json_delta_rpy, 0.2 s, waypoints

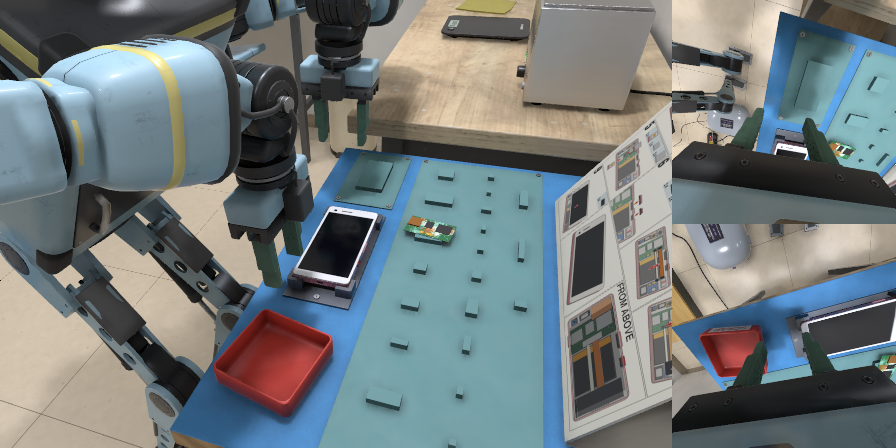R 418 -118 70, 5 1 -100, -10 99 0, 50. L 363 162 95, 1 0 -100, 99 15 0, 55. Base. Camera 689 -484 468, -37 70 -61, 89 45 -4

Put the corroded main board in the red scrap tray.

{"right": {"position": {"x": 23.0, "y": 50.3, "z": 0.1}, "rotation": {"roll": 0.0, "pitch": 0.5, "yaw": -1.5}}, "left": {"position": {"x": -20.6, "y": 49.9, "z": 9.5}, "rotation": {"roll": 0.3, "pitch": 0.3, "yaw": 0.0}}}
